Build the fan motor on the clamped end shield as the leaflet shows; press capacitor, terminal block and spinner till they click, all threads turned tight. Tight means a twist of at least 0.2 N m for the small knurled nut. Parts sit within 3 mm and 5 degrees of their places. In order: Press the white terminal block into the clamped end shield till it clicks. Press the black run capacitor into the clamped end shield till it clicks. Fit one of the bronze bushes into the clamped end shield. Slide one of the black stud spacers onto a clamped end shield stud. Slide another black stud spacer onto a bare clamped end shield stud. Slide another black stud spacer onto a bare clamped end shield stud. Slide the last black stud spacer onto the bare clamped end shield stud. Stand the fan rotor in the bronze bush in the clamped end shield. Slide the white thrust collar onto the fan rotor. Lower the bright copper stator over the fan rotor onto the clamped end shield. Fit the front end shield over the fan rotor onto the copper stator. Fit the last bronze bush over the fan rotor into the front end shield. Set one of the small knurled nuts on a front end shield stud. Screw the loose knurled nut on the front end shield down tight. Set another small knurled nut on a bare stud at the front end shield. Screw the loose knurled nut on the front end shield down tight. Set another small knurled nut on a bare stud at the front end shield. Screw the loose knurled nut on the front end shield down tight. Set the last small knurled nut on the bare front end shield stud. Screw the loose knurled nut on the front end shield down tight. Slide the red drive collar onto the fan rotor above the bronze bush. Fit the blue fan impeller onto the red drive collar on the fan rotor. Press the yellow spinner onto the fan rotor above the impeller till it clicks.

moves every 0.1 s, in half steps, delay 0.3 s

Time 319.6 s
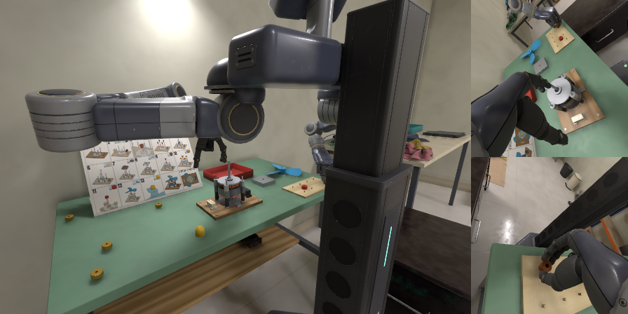C515 R598589476500600497512497401016t515529624i524559625m507560626r490541565l479539559e648506468 L475551422498600501422499437092t515507624i524400625m506400625r490460565l479461559e430507337

R488438493l500500498e498460495 L415532433497510501500e535524460
R470424488500502500500m500495498r500500497l500500498e493456501 L415532433497510501500e530520469
R444434477500504500500t501509497l500500498e484470517 L415534433498510499500e523514475
R420452468500504500500t501510497i499494498m500494497r500501497l500501498e474486537 L417534434498510499500e518508483
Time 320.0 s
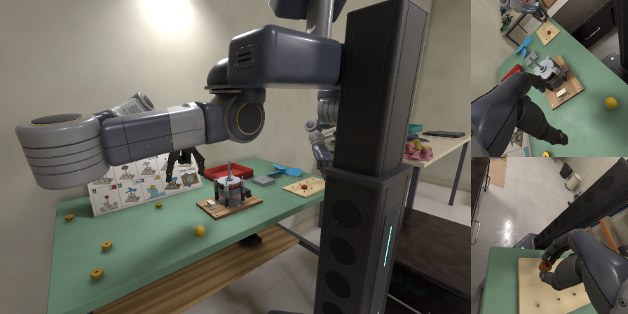C515 R598583475500600497512497401015t515530624i524560626m506560626r490541561l479540555e648504467 L457558408499600501418500443092t515507624i524400625m506400625r490460566l479461559e440516321

R411462464500506500500t501512497r500501497l500501498e464494552 L416532436499510502500e509506489
R407466462499506502500e455494557 L416532436499510502500e504506495
R407468462499506502500r500501498l500501499e447496561 L417532434498510499500e497504503
R409468463499506502500l500501499e439494559 L419532435498510499500e492502510
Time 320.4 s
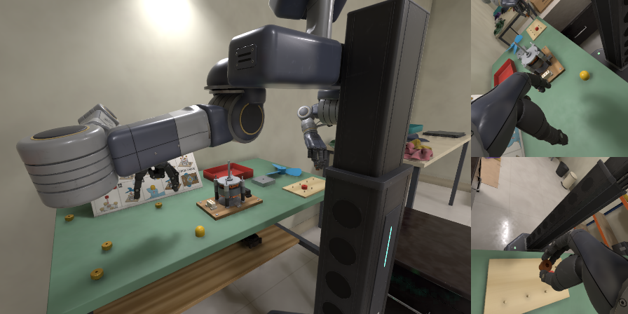C515 R584570470501600497509497400015t515530624i524559626m506560625r490541558l479540553e645497471 L438565394500600501414500449092t515507624i524400625m506400625r490460566l479461559e445520315

R407468462499508502500e433492559 L422542438497508501500e488506513
R407468462499508502500e427510559 L432552444497508501500e486510518
R407466462499506502500e420524558 L457556463e490516515
R407466462499506502500e414518553 L481550484e494516510
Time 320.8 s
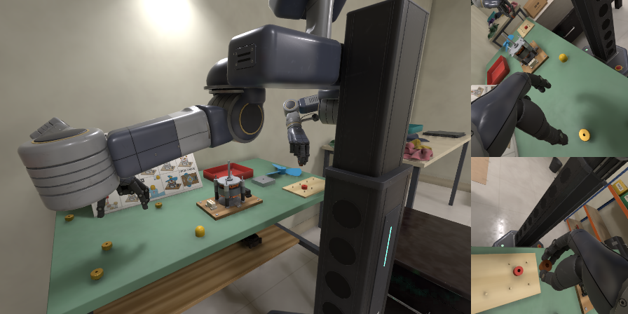C515 R563562463500600497505497400015t515530624i524559626m506560625r490542556l478541551e633495484 L420572380500600501411501455092t515507624i524400625m506400625r490460566l479461559e445521315

R408468465499506502500e408520547 L495530496e498512506
R411468464499506502500e401512537
R411466464499506502500e403492527
R409466463499508502500e398484517
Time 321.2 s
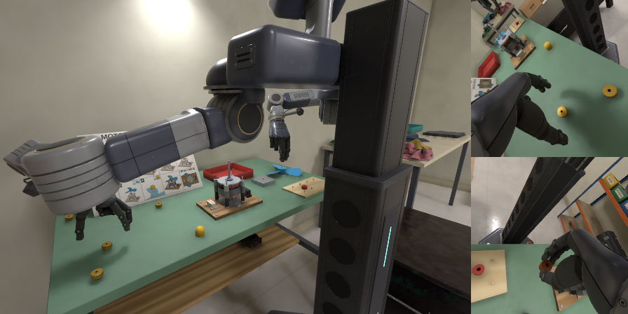C515 R543555455501600497500497400015t515530624i524559626m506560625r490542556l478542551e615497496 L411583373500600500409501458092t515507624i524400625m506400625r490460566l479461559e443524318

R409468463499508502500e399484509
R411468464499506502500e405478500
R411466464501506503500e404476491 L503498499
R413468465502506501500e406480486
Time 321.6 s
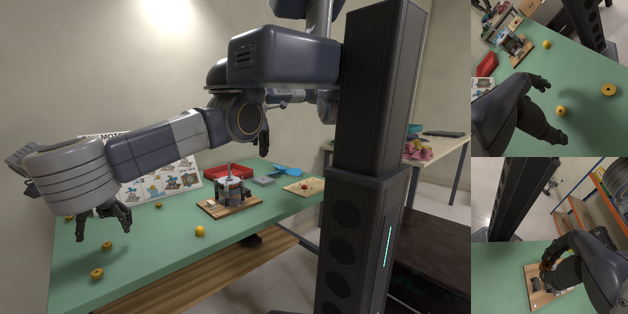C515 R522548447500600497495497400015t515530624i524559626m506560625r490542556l478542551e593496503 L411584373500600500409500458092t515507624i524400625m506400625r490460566l479461559e443524318

R415482465499506502500e410492483
R422500468499506502500e421504483
R450522480e447510487
R481536492e478514495
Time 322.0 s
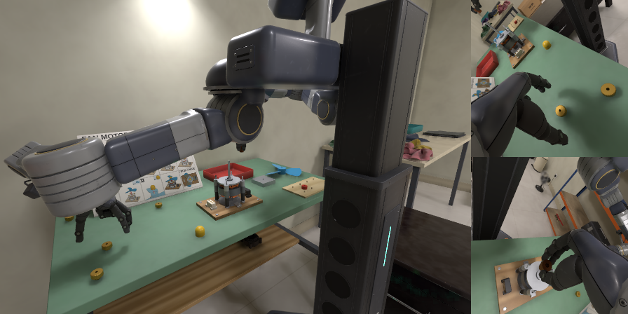C515 R502541439500600497491497400015t515530624i524559626m506560625r490542556l478542551e571491502 L411584373500600500409500458092t515507624i524400625m506400625r490460566l479461559e444524318

R500526500e497516503
Re499508502
R504500500
hold
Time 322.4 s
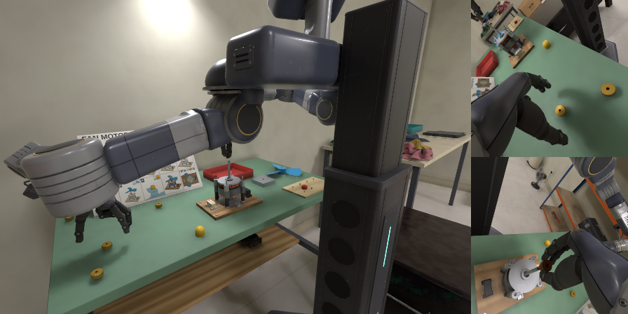C515 R492546436500600497488497401015t515530624i524559626m506560625r490542556l478542551e559493499 L411584373500600500409500458092t515507624i524400625m506400625r490460566l479461559e444524318

hold
hold
R506500502 L504498502
hold
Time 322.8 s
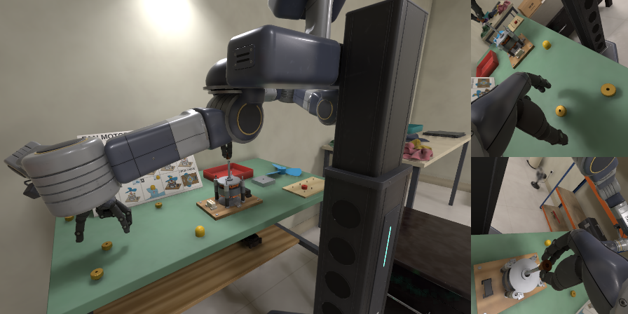C515 R492547436500600497488497401015t515530624i524559626m506560625r490542556l478542551e559494499 L411584373500600500409500458092t515507624i524400625m506400625r490460566l479461559e444524318

hold
hold
R503500499 Lt500495500i500504500m500505500
R504504500503500499500 Lt500487500i500512500m500512500
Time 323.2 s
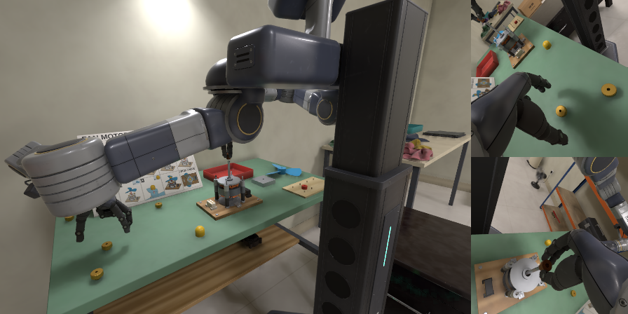C515 R492547436500600497488497401015t515530624i524559626m506560625r490542556l478542551e560494499 L411584373500600500409500458092t515507624i524400625m506400625r490460566l479461559e444524318

R504506500 Lt499487500i500512500m500512500
R503506499 Lt499488500i500511500m500512500
R503506499 Lt500488500i500511500m500512500
R503506499 Lt500496500i500501500m500501500
Lt501492500i500503500m500503500r500500498l500499498
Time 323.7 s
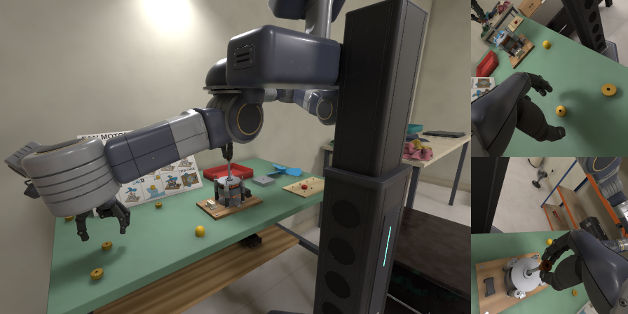C515 R493548436500600498488498401015t515530624i524559626m506560625r490542556l478542551e560494499 L411584373500600500409500458068t515495624i524412626m506412625r490460566l479461559e444524318

Lt500497500i500504500m500503500r499500500l500499500
Lt500498500i500504500m500504500
Rt500512497m500495498r499501500 Li500502500m500503500r500500501l500501501
R504502502 Lt500497500i500502500
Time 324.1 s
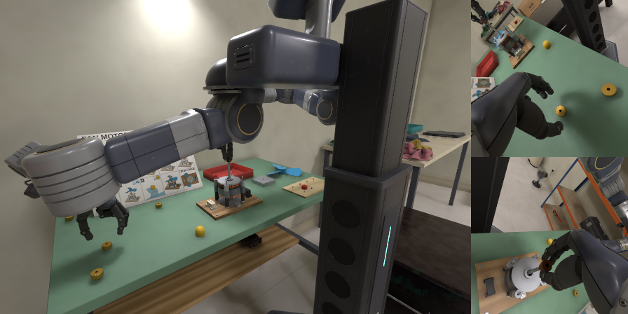C515 R492549436500600498489498401015t515530624i524559626m506560625r490542556l478542551e559495499 L411584373500600500409500458052t515485624i524418626m506418625r490460565l479461558e444524318

R504524502 Lt500501500i500501500m501500500
R502546501e497520503 Lt499500500m501500500
R503562499e493524501 Lt500501500
R502566501
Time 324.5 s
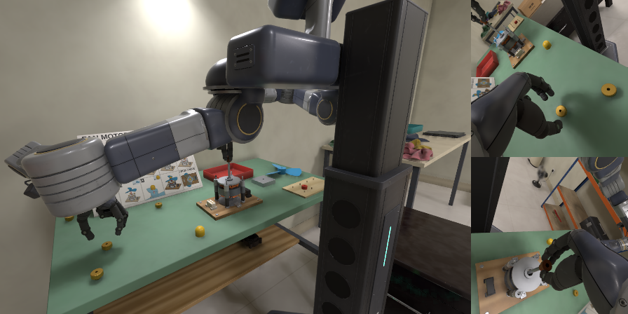C515 R493550436500600498488498401015t514530624i524559626m506560625r490543556l478542551e559495499 L411584373500600500409500458046t515483624i524422626m506422625r490460566l479461559e444524318

R502550501 Lm499500500
R502526501
R504510500
hold
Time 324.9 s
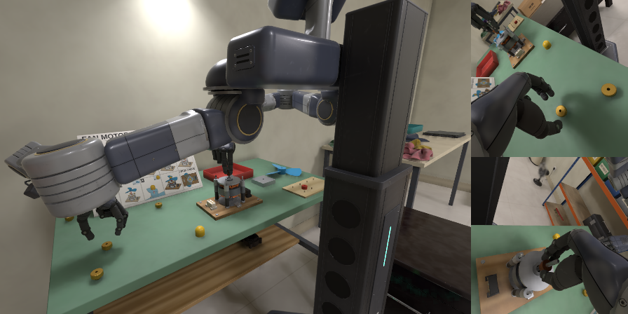C515 R492564436501600498489498401015t514530624i524559626m506560626r489543556l478542551e558501500 L411584373500600500409500458047t515484625i524422626m507422625r490460566l479461559e444525318

hold
R502502501 L502498501
hold
Rt503511497
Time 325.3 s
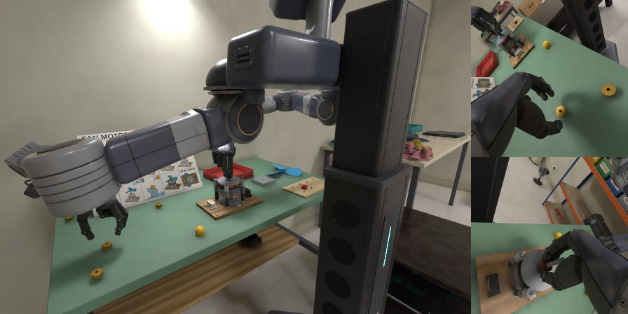C515 R492565436500600498488498401015t514530624i524559625m506560626r489543556l478542551e558503500 L411584373500600500409500458047t515484625i524422626m506422625r490460566l479461559e444524318

R503502503
R502502505
R500502504
R499502502
R501502498
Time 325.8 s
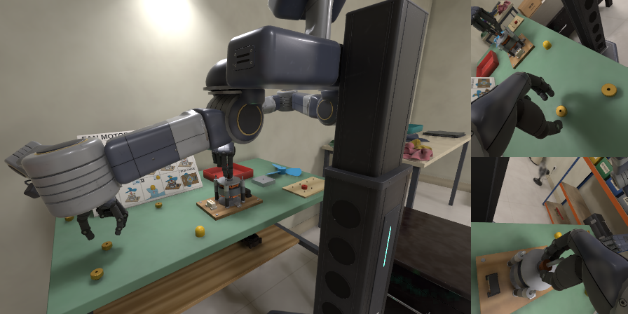C515 R492565436500600498489498401015t514530624i524559626m507561626r489543556l478542551e558503500 L411583373500600500409500458047t515484625i524422626m506422625r490460566l479461559e443524318

R502502496
R503500497
R506498496
R507498499
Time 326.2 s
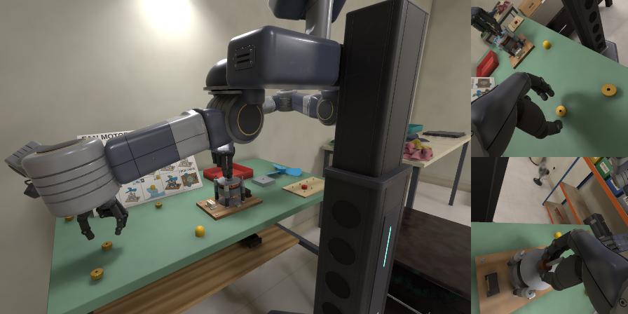C515 R492566436500600498489498401015t515530624i524560626m507560626r489543556l478542551e558503500 L411583373500600500409500458047t515484625i524422626m506422625r490460566l479461559e443524318

R508498501
R507498505
hold
R500498504
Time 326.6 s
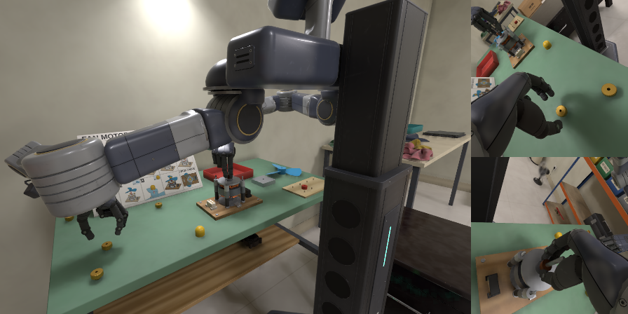C515 R493566436500600498488498401015t515530624i524560626m506560626r489543556l478542551e558503500 L411583373500600500409500458047t515484625i524422626m506422625r490460566l479461559e443524318

hold
R502500501e496494498
R503502499
hold
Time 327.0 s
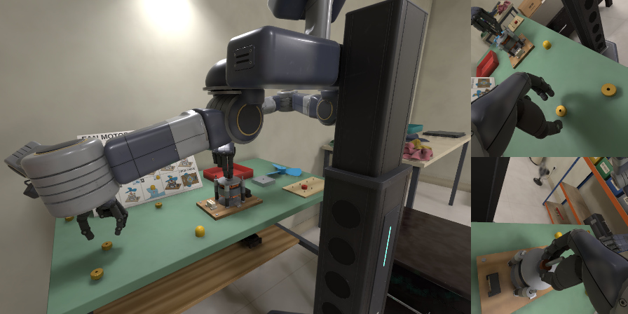C515 R493566436500600498489498401015t515530624i524560626m506560626r489543556l478542551e559504500 L411583373500600500409500458047t515484625i524422626m506422625r490460566l479461559e444524318

hold
R503500499
hold
hold
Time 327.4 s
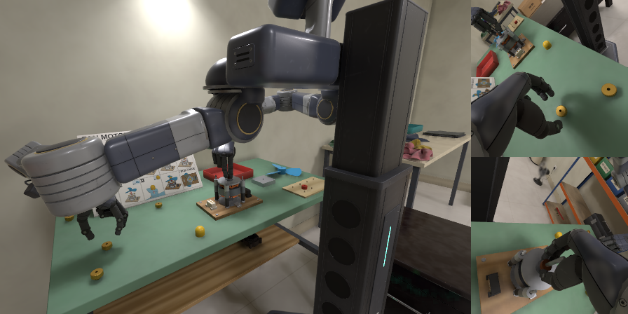C515 R492566436500600498489498401015t515530624i524560626m506560626r489543556l478542551e558503500 L411583373500600500409500458047t515484625i524422626m506422625r490460566l479461559e444524318

hold
R502504501498500504500
R504510500498500506500t500511497i498493497
hold
hold
